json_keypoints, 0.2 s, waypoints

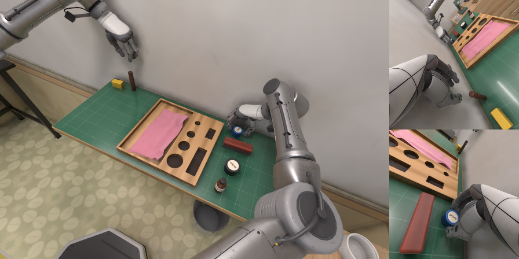R 750 -339 30, 0 0 -100, 25 97 0, 43, tips 14 21 134, 26 81 135, 7 81 135, -11 44 72. L 766 184 178, 19 0 -98, -1 100 0, 26, tips 15 -29 134, 26 -72 136, 7 -72 135, -11 -44 71. Base. Camera 252 -315 574, 59 19 -78, 41 -91 9
{"right": {"points": [750.2, -339.6, 149.6, 742.2, -369.9, 29.5, 758.0, -308.7, 29.7], "thumb": [13.8, 21.2, 133.9], "index": [25.8, 80.5, 135.2], "middle": [7.0, 80.7, 135.2], "ring": [-11.0, 43.7, 71.6]}, "left": {"points": [743.3, 184.6, 295.3, 765.9, 207.5, 177.4, 766.4, 161.4, 177.6], "thumb": [15.1, -29.4, 133.9], "index": [25.5, -71.7, 135.6], "middle": [7.0, -71.7, 135.3], "ring": [-10.8, -43.6, 71.0]}, "base": [0.0, 0.0, 0.000]}

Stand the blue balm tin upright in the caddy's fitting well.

{"right": {"points": [750.4, -339.8, 149.5, 743.2, -366.8, 29.4, 757.4, -312.0, 29.6], "thumb": [14.1, 23.4, 133.9], "index": [25.8, 77.4, 135.2], "middle": [7.0, 75.6, 135.3], "ring": [-11.0, 42.9, 70.9]}, "left": {"points": [743.3, 184.5, 295.3, 766.0, 207.6, 177.4, 766.5, 161.2, 177.6], "thumb": [14.8, -29.5, 133.9], "middle": [7.1, -72.0, 135.1], "ring": [-10.8, -42.9, 71.0]}}
